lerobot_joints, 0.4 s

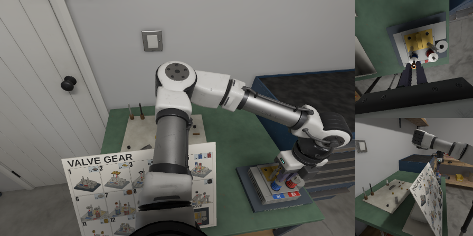R joints 3 105 95 116 -101 -79 -117, 457 -382 146, 0 0 -100, 0 -100 0, 13. Torso joints 683. Base. Camera 251 -11 657, 71 -10 -70, -13 -99 0
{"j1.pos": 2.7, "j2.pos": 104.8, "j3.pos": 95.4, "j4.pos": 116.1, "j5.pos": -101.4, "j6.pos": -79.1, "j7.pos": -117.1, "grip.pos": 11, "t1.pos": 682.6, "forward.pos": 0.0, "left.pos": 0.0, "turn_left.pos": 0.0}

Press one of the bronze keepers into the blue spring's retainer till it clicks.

{"j1.pos": 3.0, "j2.pos": 104.1, "j3.pos": 96.2, "j4.pos": 115.8, "j5.pos": -100.7, "j6.pos": -78.8, "j7.pos": -117.1, "grip.pos": 0, "t1.pos": 682.6, "forward.pos": 0.0, "left.pos": -0.1, "turn_left.pos": 0.0}
